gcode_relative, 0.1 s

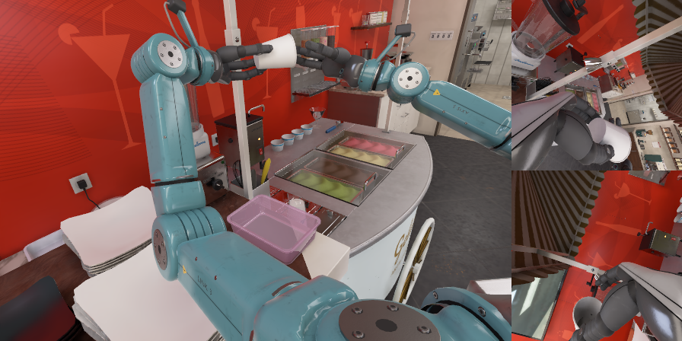R 582 193 457, -13 91 39, 96 21 -18, 86, tips 15 -3 124, 21 97 126, 4 97 125. L 562 276 450, 23 -97 10, -85 -15 51, 41, tips 15 -16 124, 21 -72 125, 4 -72 125. Camera -49 311 521, 88 0 -48, -4 -100 -7

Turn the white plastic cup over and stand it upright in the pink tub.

T1 G91 G1 X-2.9 Y6.9 Z-0.9 A0.1 B0.1 C-0.2 S64.4
T1 M100 (thumb) 0.1 3.2 0.1
T1 M100 (index) 0.0 -2.9 0.5
T1 M100 (middle) 0.0 -3.6 0.0
T2 G91 G1 X0.0 Y0.0 Z0.0 A0.0 B0.0 C0.0 S26.0
